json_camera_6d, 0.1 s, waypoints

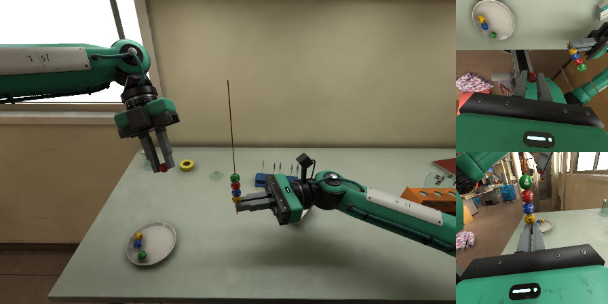R 29 117 482, -99 13 -11, -17 -59 79, 4. L -132 25 437, 31 95 6, 94 -29 -14, 19. Base. Head 1 35. Camera 500, 0 -82 -57
{"right": {"position": [0.029, 0.117, 0.482], "rotation": [-0.034, -0.795, -0.605, -0.169, -0.592, 0.788], "gripper": 0.004}, "left": {"position": [-0.132, 0.025, 0.437], "rotation": [0.118, -0.100, 0.988, 0.945, -0.295, -0.143], "gripper": 0.019}, "base": [0.000, 0.000, 0.000], "head": [0.010, 0.605]}

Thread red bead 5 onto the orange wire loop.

{"right": {"position": [0.029, 0.117, 0.482], "rotation": [-0.039, -0.802, -0.596, -0.159, -0.584, 0.796], "gripper": 0.000}, "left": {"position": [-0.106, -0.038, 0.409], "rotation": [-0.020, 0.112, 0.994, 0.896, -0.439, 0.067], "gripper": 0.016}, "base": [0.000, 0.000, 0.000], "head": [0.012, 0.606]}
